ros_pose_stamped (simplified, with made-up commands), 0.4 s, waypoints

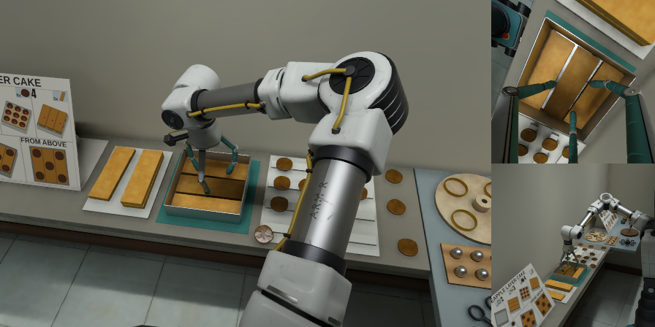R 588 -39 847, 0 -1 -100, 100 -4 0, 80, tips 0 -46 200, 40 23 199, -40 23 199. Base. Camera 8 -210 1610, 64 9 -77, 11 -99 -2
pose: {position: {x: 0.5882, y: -0.0393, z: 0.8469}, orientation: {x: 0.722, y: 0.692, z: -0.003, w: 0.001}}
gripper: {position: 0.0795}
thumb: {thumb_x: 0.0000, thumb_y: -0.0460, thumb_z: 0.1997}
index: {index_x: 0.0398, index_y: 0.0231, index_z: 0.1991}
middle: {middle_x: -0.0403, middle_y: 0.0232, middle_z: 0.1993}
base: {forward: 0.0000, left: 0.0000, turn_left: 0.000}

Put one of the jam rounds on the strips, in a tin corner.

pose: {position: {x: 0.5967, y: -0.1166, z: 0.8764}, orientation: {x: 0.722, y: 0.692, z: -0.003, w: 0.001}}
gripper: {position: 0.0630}
thumb: {thumb_x: 0.0000, thumb_y: -0.0384, thumb_z: 0.1998}
index: {index_x: 0.0337, index_y: 0.0197, index_z: 0.1992}
middle: {middle_x: -0.0341, middle_y: 0.0198, middle_z: 0.1993}
